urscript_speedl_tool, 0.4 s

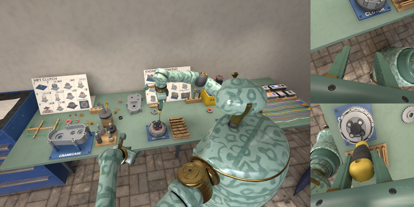R 27 605 664, 0 100 2, -15 -2 99, 32. L -121 691 399, 29 74 60, 90 0 -43, 42. Base. Camera 865, 0 67 75, 100 1 0

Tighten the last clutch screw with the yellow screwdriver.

speedl(in_tool([0.000, 0.001, -0.028, 0.01, 0.00, -0.48]), a=5) # right
rq_move(203) # right
speedl(in_tool([0.000, 0.000, 0.000, 0.00, 0.00, 0.00]), a=5) # left
rq_move(157) # left
set_base([0.000, 0.000, 0.000])
